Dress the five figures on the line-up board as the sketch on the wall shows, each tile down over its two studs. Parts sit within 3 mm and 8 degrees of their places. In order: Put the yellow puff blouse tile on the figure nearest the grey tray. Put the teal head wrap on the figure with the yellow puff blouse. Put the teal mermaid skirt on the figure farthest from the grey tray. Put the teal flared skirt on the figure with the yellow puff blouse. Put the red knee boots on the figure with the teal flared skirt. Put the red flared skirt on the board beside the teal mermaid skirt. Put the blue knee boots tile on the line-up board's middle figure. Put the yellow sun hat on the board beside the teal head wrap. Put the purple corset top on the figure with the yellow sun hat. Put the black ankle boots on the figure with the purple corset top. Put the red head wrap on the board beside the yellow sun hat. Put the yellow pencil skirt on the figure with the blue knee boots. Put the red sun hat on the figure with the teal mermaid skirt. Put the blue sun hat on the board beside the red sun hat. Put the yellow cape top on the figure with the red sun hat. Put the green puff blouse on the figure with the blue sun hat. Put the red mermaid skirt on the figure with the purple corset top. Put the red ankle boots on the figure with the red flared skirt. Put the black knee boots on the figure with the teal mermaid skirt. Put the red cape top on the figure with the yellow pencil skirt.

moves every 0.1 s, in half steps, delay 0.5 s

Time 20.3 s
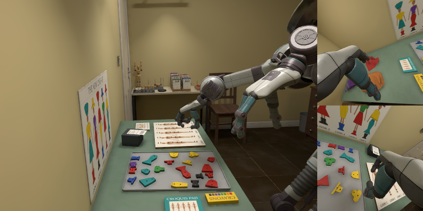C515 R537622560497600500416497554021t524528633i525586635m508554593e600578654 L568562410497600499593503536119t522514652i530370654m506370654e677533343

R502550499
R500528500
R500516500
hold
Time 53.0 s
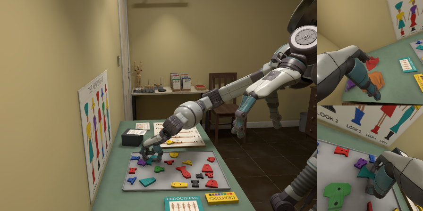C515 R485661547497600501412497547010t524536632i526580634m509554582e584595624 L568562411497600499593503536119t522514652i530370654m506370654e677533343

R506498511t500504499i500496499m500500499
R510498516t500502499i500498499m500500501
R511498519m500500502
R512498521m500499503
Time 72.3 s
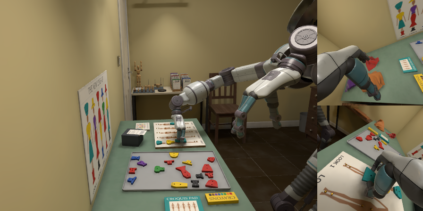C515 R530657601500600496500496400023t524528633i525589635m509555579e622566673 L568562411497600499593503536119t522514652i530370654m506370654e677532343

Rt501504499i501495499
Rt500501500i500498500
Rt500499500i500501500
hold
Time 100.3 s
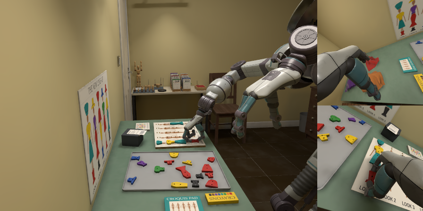C515 R553657601518598488402519503022t524529634i525587635m509556579e646558684 L568562411497600499593503536119t522514652i530370654m506370654e677532343

Ri499507501
hold
R496502501i499506501
R496498501i499506501
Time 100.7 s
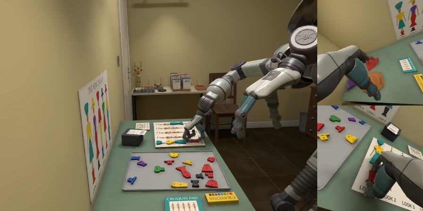C515 R553657601518598488402519503024t524527634i525588634m509556579e646558684 L568562411497600499593503536119t522514652i530370654m506370654e677532343

R498490501503500503500
R499484498510500516500i499506501
R503480497516500526500
R507478495518498532500i500498500m500499505
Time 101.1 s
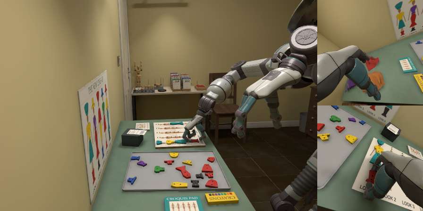C515 R553657601518598488402518503029t524524634i525590634m509556579e646557684 L568561411497600499593503536119t522514652i530370654m506370654e677532343

R507482495514498527500i500496499m500498509
Rm500498509
R500500500i500498500m500500507
Rt500500499m500501505
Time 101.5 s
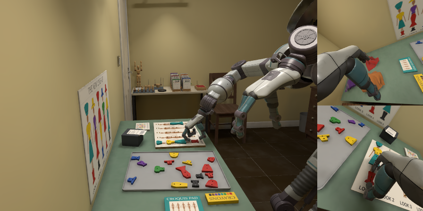C515 R553655601511599492401511503032t524524634i524596635m509556579e647557684 L567562411497600499593503536119t522514652i530370654m506370654e677532343

R500500500500500500500
hold
hold
R499492492t500499502i500501501
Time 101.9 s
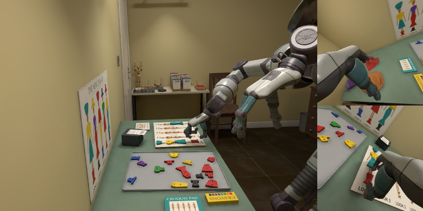C515 R553652600496600500400496503029t524524634i524593635m509553588e650557685 L568561410497600499593503536119t522514652i530370654m506370654e677532343

R500484481
R500482453500502500500e469512492
R503490427
R505496401502504499500m500500501
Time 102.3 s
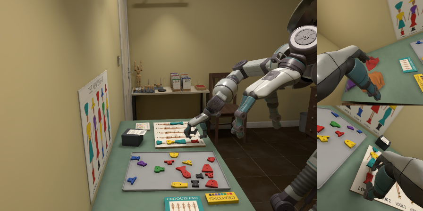C515 R553652600496600500400496503029t524524633i524592635m509555592e650557685 L568562411497600499593503536119t522514652i530370654m506370654e677532343

R506500387502504499500
R506500379500504500500e411576447
R505500377500504500500e406576438
R505500377500506500500e404576428
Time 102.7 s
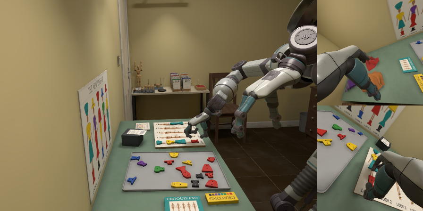C515 R554650595496600499400496504030t524523635i524593636m509555592e648558684 L568562411497600499593503536119t522514652i530370654m506370654e677532343

R506500379e406578417
R506500379502504499500e408576410
R506502379502504499500e412574402
R506502379500504500500e417568394
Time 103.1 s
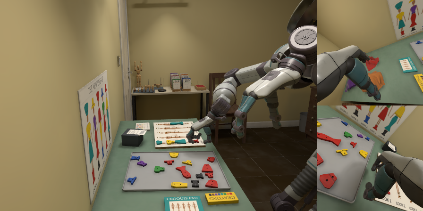C515 R555649569496600500400497507030t524523635i524593636m509555593e628574673 L568561411497600499593503536119t522514652i530370654m506370654e677532343

R507506383500504500500e427566390
R505518396500504500500e441560400
R504528416e459550415
R501534451501502502500e481534447
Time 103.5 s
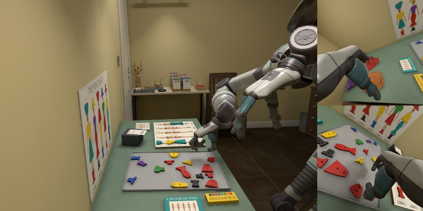C515 R556649548497600500401497510030t524523635i524593636m509555593e614585661 L568562411497600499593503536119t522514652i530370654m506370654e677533343

R501532478e498520475
R501524496
R502512499
R500504500
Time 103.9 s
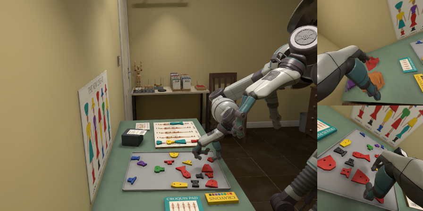C515 R557651526497600500401497513030t524523635i524593636m509555593e600599640 L568562410497600499593503536119t522514652i530370654m506370654e677533343

hold
hold
hold
R499506503
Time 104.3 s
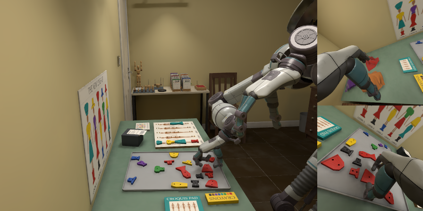C515 R557657521496600501401496514030t524523635i524593636m509555593e598604633 L568561411497600499593503536119t522514652i530370654m506370654e677533343

R498512505
R497516503
R498516501
R500514500
R500514500t500502498i500498499
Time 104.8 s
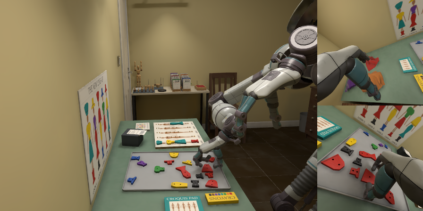C515 R557657521496600500401496514030t524523635i524593636m509555593e598604633 L568562411497600499593503536119t522514652i530370654m506370654e677533343

R500512500t500502500m500500499
R500512500t500504500i500496499m500500497
Rt501506499i501494498m500499496
Rt501506499i501494498m500500496
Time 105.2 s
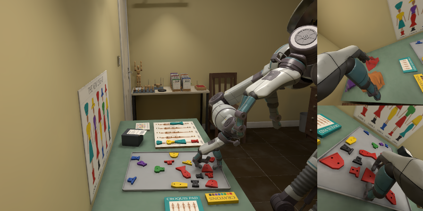C515 R557660522496600500401496514030t524523635i524593636m509555593e599605633 L568562411497600499593503536119t522514652i530370654m506370654e677533343

R499510503t501507499i501495499m500500496
Rm500500496
Rm500500496
Ri500495499m500500496
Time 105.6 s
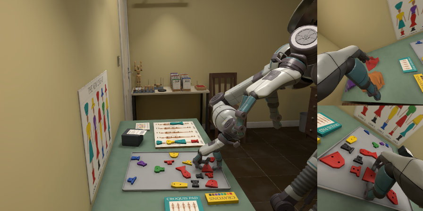C515 R557661522496600500401496514027t524525633i525591635m509555592e599605633 L568561411497600499593503536119t522514652i530370654m506370654e677533343

Rm500500496
hold
Rm500500497
R498502501
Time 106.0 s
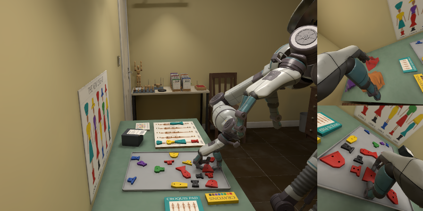C515 R557661522497600500401497514024t524527632i525588634m509554586e599605634 L568562411497600499593503536119t522514652i530370654m506370654e677533343

R498492501m500501498
R498474507e492482507
R496454518500494500500
R490446544500486500500
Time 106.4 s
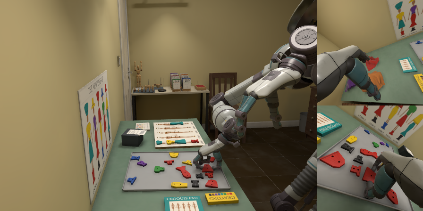C515 R557661522497600500401497514023t524528632i525589634m509554581e599605634 L568562411497600499593503536119t522514652i530370654m506370654e677533343

R486454575500474500500
R479466603500466500500e559408623
R477480619499460498500e579394631
R476490623497458499500e592392622
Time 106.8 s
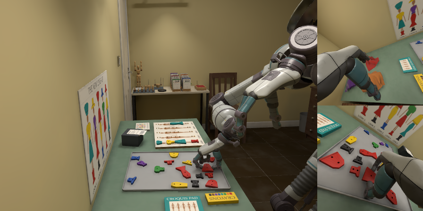C515 R557660522497600500401497514024t524528633i525589634m509555579e599604634 L567562411497600499593503536119t522514652i530370654m506370654e677533343

R478498623497458499500e600398609
R477500621497458499500e598404590
R475500621497458499500e592410573
R474500624497458499500
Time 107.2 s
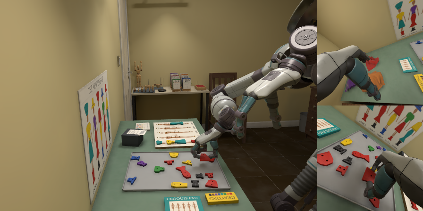C515 R554650535496600501400496498024t524528633i525589634m509555579e604591650 L568562410497600499593503536119t522514652i530370654m506370654e677532343

R476502623497458499500
R476500617497460499500
R478498604497466499500
R480498592498470501500e526456514
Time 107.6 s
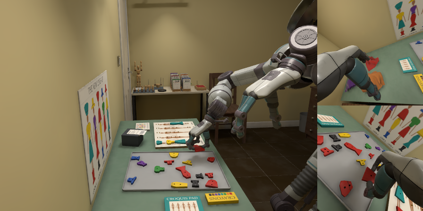C515 R550649559497600500405497469024t524528633i525589634m509555579e622571671 L568562411497600499593503536119t522514652i530370654m506370654e677532343

R482500585500472500500
R482500585500472500500
R483502583499470498500
R483500589499468498500
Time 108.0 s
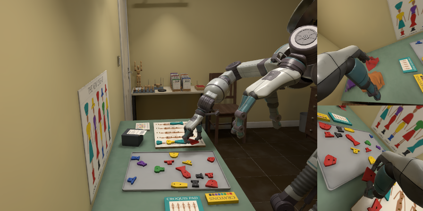C515 R544649585497600498419497441024t524528633i525589634m509555579e639555682 L568562411497600499593503536119t522514652i530370654m506370654e677532343

R481498594499466498500
R479500601500464500500
R477500608500462500500
R477500614500460500500
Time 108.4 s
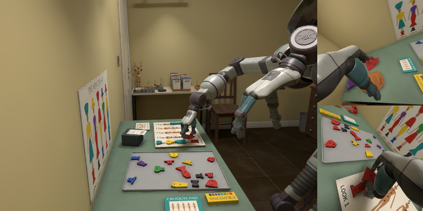C515 R541649600497600498431496428024t524528633i525589634m509555579e642550684 L568562410497600499593503536119t522514652i530370654m506370654e677532343

R474500618500458500500
R475500619499456498500
R474500618501458497500e443518478
R477504612504460499500e436516474
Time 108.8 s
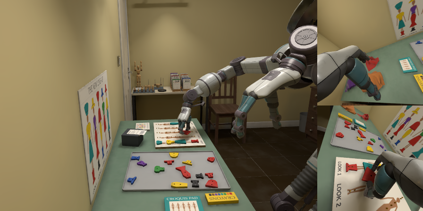C515 R536649621498600497452496413024t524528633i525589634m509555579e643551684 L568562411497600499593503536119t522514652i530370654m506370654e677532343

R480510598504464499500e437518472
R485518576504472499500e441522472
R490526544504484499500
R494526519
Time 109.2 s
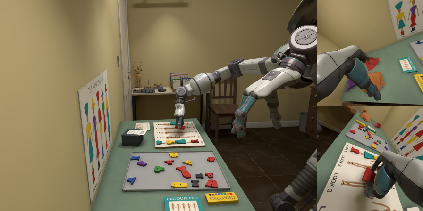C515 R532649645499600495479495402024t524528633i525589634m509555579e635555681 L568562411497600499593503536119t522514652i530370654m506370654e677532343

R499520504504498499500
hold
R502502499
hold
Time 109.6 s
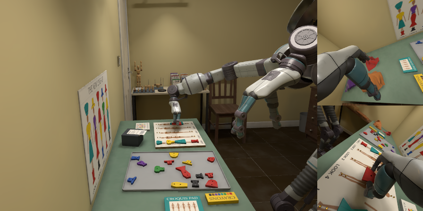C515 R528651663499600495500495400024t524528633i525589634m509555579e625559676 L568562411497600499593503536119t522514652i530370654m506370654e677532343

R500502500
hold
hold
hold
